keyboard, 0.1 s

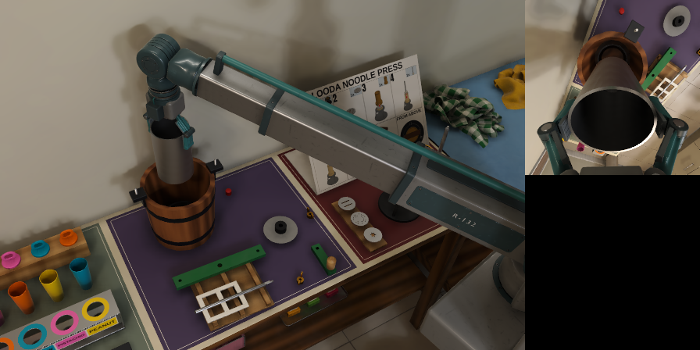R -202 900 954, 0 100 0, 85 0 -53, 89. Base. Camera 1234, 1 73 68, 100 -1 0

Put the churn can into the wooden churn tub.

> f22 s1 x10
